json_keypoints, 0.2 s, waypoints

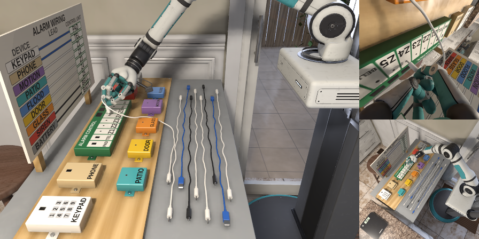R 765 8 931, 48 66 -58, 66 16 73, 14, tips 0 31 89, 5 -2 141, -1 -6 126, -8 3 143, 16 6 107. Base. Camera 472 915 1377, 4 -87 -49, -100 -4 -1
{"arm": {"points": [708.0, -70.4, 1000.8, 754.0, 5.5, 918.3, 776.8, 11.1, 943.2], "thumb": [0.0, 31.1, 89.1], "index": [4.7, -1.7, 140.6], "middle": [-0.7, -5.8, 126.1], "ring": [-7.6, 3.4, 142.5], "little": [16.2, 5.7, 106.6]}, "base": [0.0, 0.0, 0.000]}

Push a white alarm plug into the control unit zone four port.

{"arm": {"points": [707.3, -68.2, 1000.7, 751.0, 4.1, 913.4, 776.8, 11.0, 940.2], "thumb": [0.0, 27.8, 100.1], "index": [-8.3, 3.8, 129.6], "middle": [-9.2, -12.5, 112.6], "ring": [4.5, -6.7, 132.1], "little": [20.1, 6.8, 96.3]}, "base": [0.5, 0.1, 0.001]}
